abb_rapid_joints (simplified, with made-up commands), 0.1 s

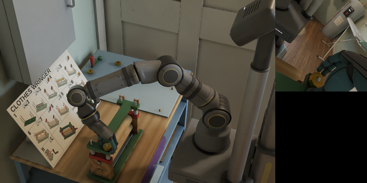R joints -18 38 21 69 17 99 -128, 376 267 186, 0 0 -100, -96 28 0, 37, tips 13 15 104, 18 64 106, 3 65 106. Torso joints 429. Base. Camera -86 1102 1249, 29 -70 -65, -93 -38 -1
MoveAbsJ [-17.7,37.5,20.5,68.9,16.7,98.8,-128.1], v10, fine, tool0;
g_MoveTo 37.3;
Set_thumb [13.2,14.6,104.3];
Set_index [17.9,64.4,105.7];
Set_middle [3.1,64.6,105.6];
Set_torso [429.3];
Set_base [0.0,0.0,0.0];

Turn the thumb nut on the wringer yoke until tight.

MoveAbsJ [-17.8,37.5,20.5,68.8,16.6,98.8,-127.9], v10, fine, tool0;
g_MoveTo 33.2;
Set_thumb [12.2,17.6,104.3];
Set_index [18.0,60.4,105.7];
Set_middle [3.1,61.6,105.6];
Set_base [0.0,0.1,0.0];
